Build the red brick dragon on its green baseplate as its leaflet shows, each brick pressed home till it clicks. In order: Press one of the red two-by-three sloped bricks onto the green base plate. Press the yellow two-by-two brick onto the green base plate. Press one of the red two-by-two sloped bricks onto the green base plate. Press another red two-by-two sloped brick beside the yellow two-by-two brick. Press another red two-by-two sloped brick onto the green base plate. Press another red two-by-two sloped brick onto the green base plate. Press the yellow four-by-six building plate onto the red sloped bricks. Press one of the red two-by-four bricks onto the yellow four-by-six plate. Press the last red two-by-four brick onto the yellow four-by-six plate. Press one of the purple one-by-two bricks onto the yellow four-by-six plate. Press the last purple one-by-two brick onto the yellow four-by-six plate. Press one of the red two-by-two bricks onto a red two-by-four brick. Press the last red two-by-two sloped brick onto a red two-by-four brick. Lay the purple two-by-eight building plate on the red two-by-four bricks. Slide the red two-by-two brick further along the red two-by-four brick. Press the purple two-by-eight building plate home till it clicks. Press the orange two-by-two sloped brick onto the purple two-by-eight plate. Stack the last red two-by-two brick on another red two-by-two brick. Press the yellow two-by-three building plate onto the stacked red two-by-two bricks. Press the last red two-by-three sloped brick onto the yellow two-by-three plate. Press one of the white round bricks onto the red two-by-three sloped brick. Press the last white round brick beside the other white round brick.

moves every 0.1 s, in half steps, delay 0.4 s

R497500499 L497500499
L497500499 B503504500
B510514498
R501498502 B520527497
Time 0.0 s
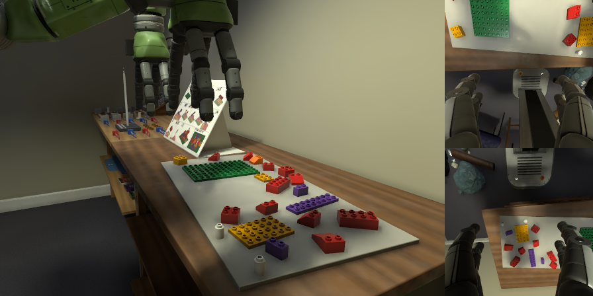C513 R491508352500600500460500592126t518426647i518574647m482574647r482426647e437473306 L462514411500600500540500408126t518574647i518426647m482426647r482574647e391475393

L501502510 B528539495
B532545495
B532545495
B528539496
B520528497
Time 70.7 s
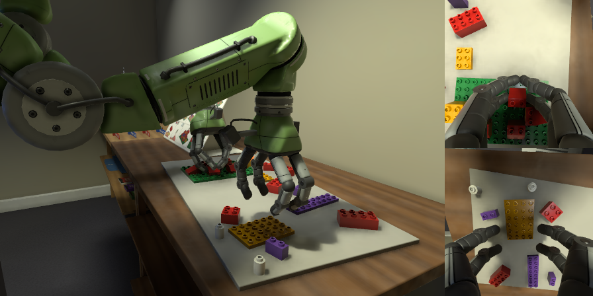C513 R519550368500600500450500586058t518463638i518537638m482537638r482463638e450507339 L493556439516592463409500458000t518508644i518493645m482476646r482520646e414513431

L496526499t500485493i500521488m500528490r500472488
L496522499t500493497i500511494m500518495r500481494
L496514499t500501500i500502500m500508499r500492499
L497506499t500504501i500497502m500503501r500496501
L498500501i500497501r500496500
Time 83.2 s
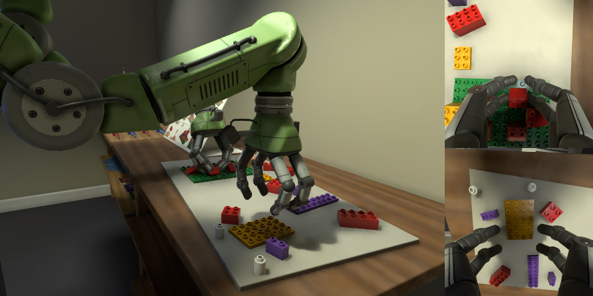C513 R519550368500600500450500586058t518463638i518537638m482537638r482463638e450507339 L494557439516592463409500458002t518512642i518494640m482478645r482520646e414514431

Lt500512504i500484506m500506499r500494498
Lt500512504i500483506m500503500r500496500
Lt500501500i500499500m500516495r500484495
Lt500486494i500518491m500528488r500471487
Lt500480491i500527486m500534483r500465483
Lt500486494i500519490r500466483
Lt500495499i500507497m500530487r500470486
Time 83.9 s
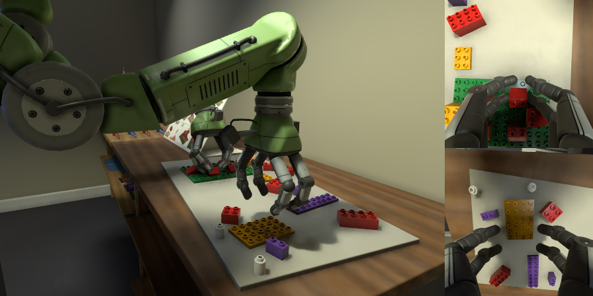C513 R519550368500600500450500586058t518463638i518537638m482537638r482463638e450507339 L494557439516592464409500458012t518517644i518490643m482478646r482521646e414514431

Lt500502501i500497502m500521492r500479492
Lt500509503i500489505m500511497r500489496
Lt500513504i500482506m500503499r500497499
Lt500507503i500490504m500509498r500491498
Lt500493497i500509496m500522492r500477491
Lt500480491i500526486m500534484r500466483
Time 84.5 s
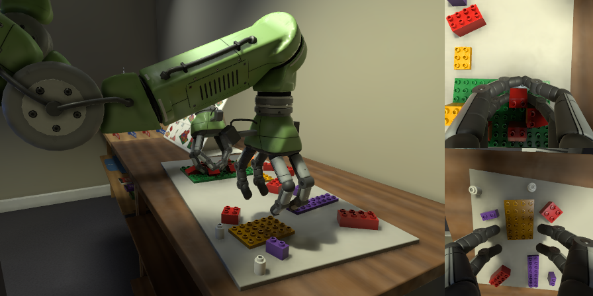C513 R519550368500600500450500586058t518463638i518537638m482537638r482463638e450507339 L494557439516592463409500458000t518510641i518498639m482479646r482520646e414514431

Li500524487r500466483
Lt500491496i500513493
Lt500498500i500502500m500526490r500474489
Lt500505503i500493504m500516495r500483495
Lt500512505i500484507m500506499r500494499
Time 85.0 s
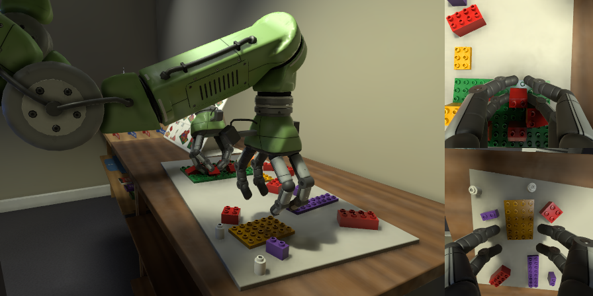C513 R519550368500600500450500586058t518463638i518537638m482537638r482463638e450507339 L494557439516592463409500458000t518511641i518496639m482479646r482520646e414514431

Lt500512504i500483506m500503500r500496500
R500508500 L498500501t500501500i500498500m500514495r500486495
R501522502 L500496500t500490496i500513494m500522492r500477491
R501532502 L500496500t500490496i500513494m500520492r500480492
R501534502501498497500 L499494498t500502501i500498501m500510497r500491497
R501534502 L497494499t500513504i500481506m500498500r500503500
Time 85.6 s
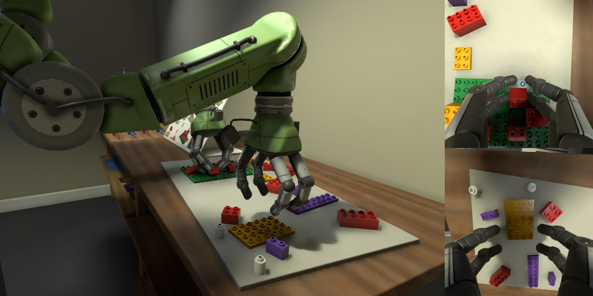C513 R519550368500600500450500586058t518463638i518537638m482537638r482463638e450507339 L494557439516592464409500458012t518517644i518489643m482478646r482521646e414514431

R500530500 Lt500516505i500477507m500494501r500507501
R497524499 L498496501m500493501r500508501
R497518499 Lr500506500
R500512500 L498488501m500498500r500502500
R500508500 L498470501
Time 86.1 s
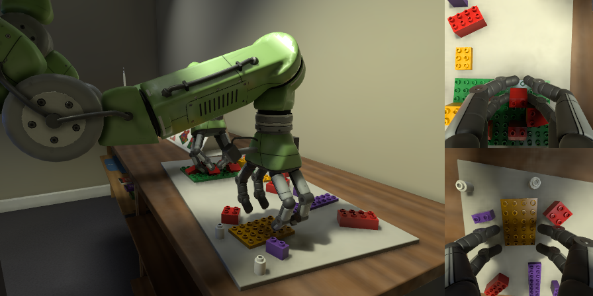C513 R520558369500600500449500586058t518463638i518537638m482537638r482463638e450510339 L494556439516592463409499458012t518517644i518489643m482478646r482522646e414514431

R497506499t500504496r500505494 L491456516506510498500t500501500i500498500m500499500r500501500
Rt500505494 L478452541513526495500r500501500
R497506499t500501500r500505494 L466458567521540493500
Rt500500503i500496500m500496500r500502502 L458468585525550493500
R496506499t500501503i500491499m500491499r500505502 L453480595528558495500
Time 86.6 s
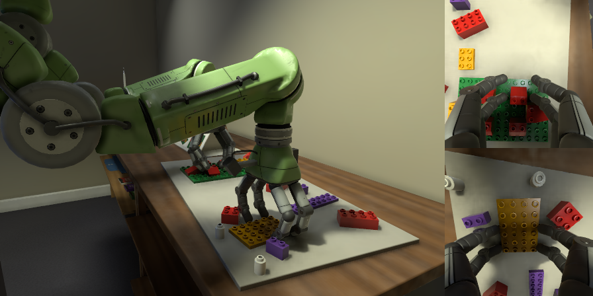C513 R520562369500600500449500586059t518463638i518538638m482537638r482463638e449512339 L494553439516592463409500458039t518528647i518473647m482472647r482528647e415513431

L452488599528560496500
R496508499t500503500i500492498m500493498r500505500 L452496599530562500500
L452500599529562503500
L454504592527558503500
R497506499 L457510583523552505500
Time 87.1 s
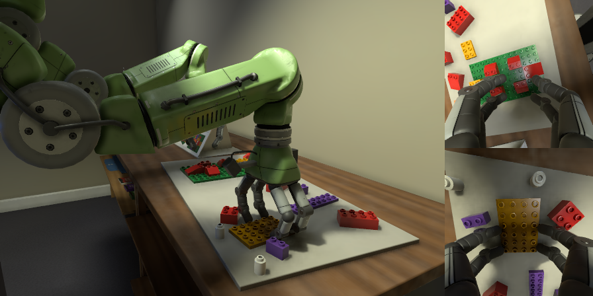C513 R520562369501600500449500586055t518466636i518537638m482536638r482467634e449512339 L485544457511596475401510494042t518529647i518471647m482471647r482529647e415505434

R497502499 L464516568517544505500
R497496499 L477520548512532504500
R496484501 L485518529510518503500
R496466506
R491452529500502500500 L496500501503502501500
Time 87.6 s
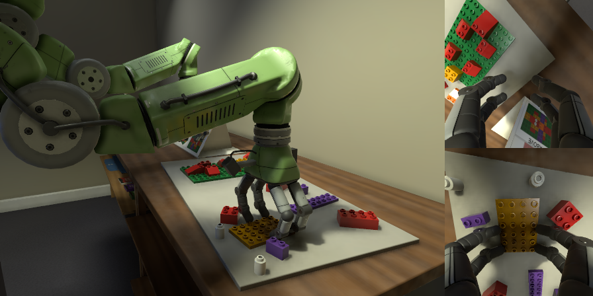C513 R520562369501600500449500586052t518465636i518534636m482534637r482467634e449512339 L473544482503600494411505546042t518529647i518471647m482471647r482529647e415500437

R484448563
R477454593500504500500
R475464610
R473474616501504502500
R471480618501504502500t500503498i500495498m500495498r500504498
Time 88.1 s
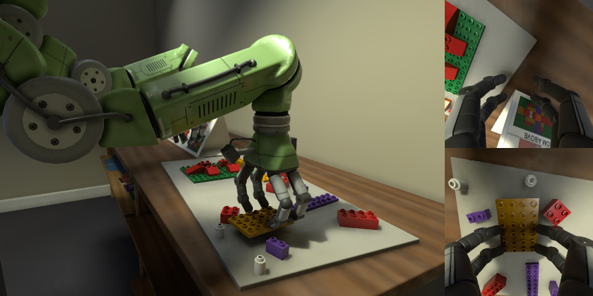C513 R519556372501600500450500586052t518466637i518534637m482534637r482468635e450510339 L470548489500600500419500559042t518529647i518471647m482471647r482529647e415500438

R469484619503504501500
R469488619502504499500
R469492619502504499500
R471496618503504501500
R472500620503504501500
